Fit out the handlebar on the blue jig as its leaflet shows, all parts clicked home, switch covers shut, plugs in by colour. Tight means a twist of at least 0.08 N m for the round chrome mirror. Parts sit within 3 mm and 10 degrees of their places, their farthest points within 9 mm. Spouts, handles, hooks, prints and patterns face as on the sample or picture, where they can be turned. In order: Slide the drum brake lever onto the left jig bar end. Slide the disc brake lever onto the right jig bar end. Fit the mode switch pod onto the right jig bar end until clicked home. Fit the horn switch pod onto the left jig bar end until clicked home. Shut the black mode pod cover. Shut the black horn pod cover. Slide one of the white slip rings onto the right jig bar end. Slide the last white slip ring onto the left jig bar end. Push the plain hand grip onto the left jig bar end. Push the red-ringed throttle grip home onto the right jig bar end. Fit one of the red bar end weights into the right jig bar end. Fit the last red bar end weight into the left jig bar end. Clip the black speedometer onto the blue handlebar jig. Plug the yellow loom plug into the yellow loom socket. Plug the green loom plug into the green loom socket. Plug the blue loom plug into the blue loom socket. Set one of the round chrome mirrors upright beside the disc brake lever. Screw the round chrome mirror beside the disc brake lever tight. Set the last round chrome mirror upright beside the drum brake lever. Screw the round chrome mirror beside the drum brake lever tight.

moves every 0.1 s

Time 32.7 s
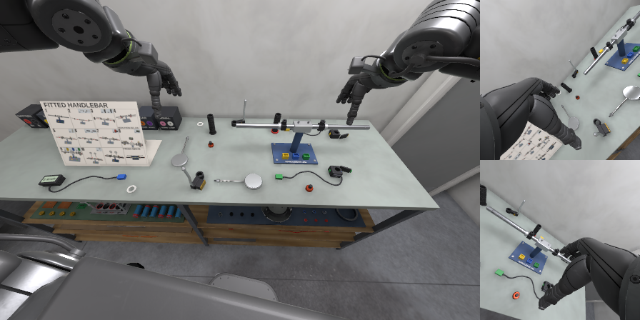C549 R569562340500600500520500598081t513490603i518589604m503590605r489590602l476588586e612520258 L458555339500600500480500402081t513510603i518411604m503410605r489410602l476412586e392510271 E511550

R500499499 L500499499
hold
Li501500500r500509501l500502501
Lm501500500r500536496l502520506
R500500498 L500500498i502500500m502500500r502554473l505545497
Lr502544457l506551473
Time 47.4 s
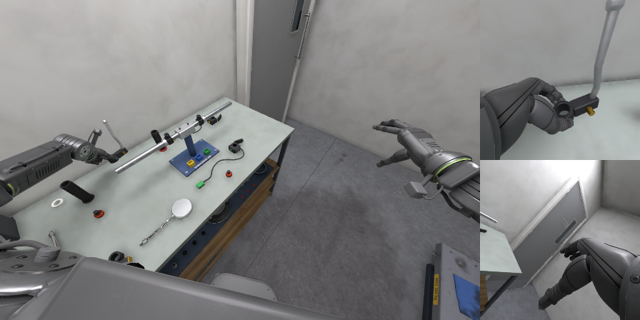C549 R593578324496577564496436577081t513490603i518589604m503590605r489590602l476588586e628560210 L364634367533588535592478468028t514483605i519442606m506442605r491464547l482465543e378569272 E511550

L554458499502496476500
L554458499501496476500t502464485
L554458499501496476500
L554459499501495477500
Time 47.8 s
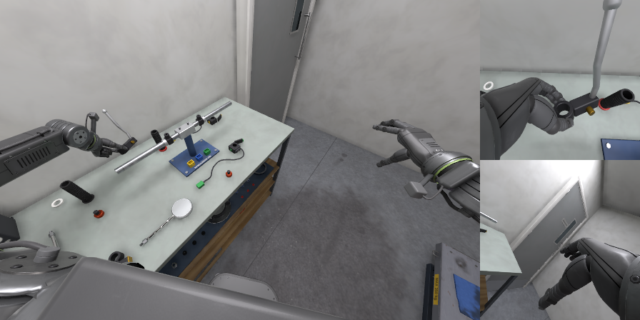C549 R593578324496577564496436577081t513490603i518589604m503590605r489590602l476588586e628560210 L382621367553576538585455473028t514483604i519442606m506442605r491464547l482465543e376561269 E511550

L554459499502495477500
L555459499502495477500
L555459499502496476500
L555460499501496476500
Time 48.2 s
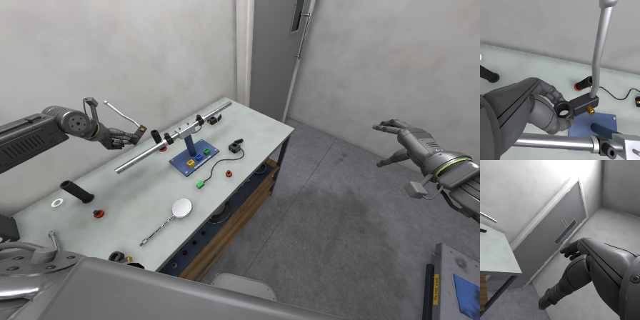C549 R593578324496577564496436577081t513490603i518589604m503590605r489590602l476588586e627560210 L400607367568560543572435477028t514483604i519442606m505442605r491464547l482465543e375556268 E511550

L557464499501497477500
L560468499499497477500
L563475500497498478500
L565481500496500478500t501464485i499520493
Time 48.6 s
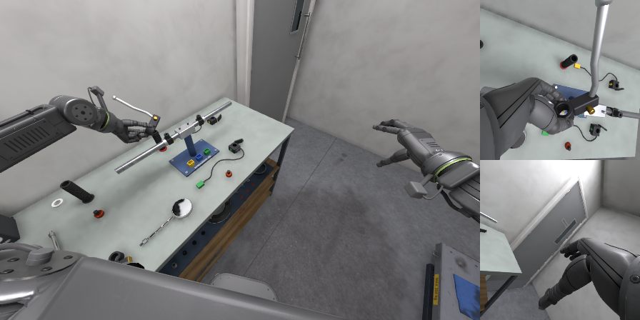C549 R593578324496577564496436577081t513490603i518589604m503590605r489590602l476588586e627560210 L421597367579542545554418481028t514483604i519442606m506442605r491464547l482465543e376558270 E511550

L567488501494501480500
L568494501493502481500e514532527
L568497501492503481500
L568500500491503482500
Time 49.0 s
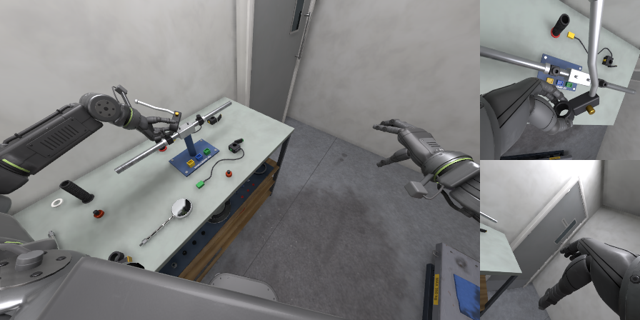C549 R593578324496577564496436577081t513490603i518589604m503590605r489590602l476588586e627560210 L443594367588527540534407488028t513482604i522443606m506441605r491464547l482465543e380568277 E511550

L568501500491504482500
L568501500491503482500
L567501500491503482500
L565500500492503483500
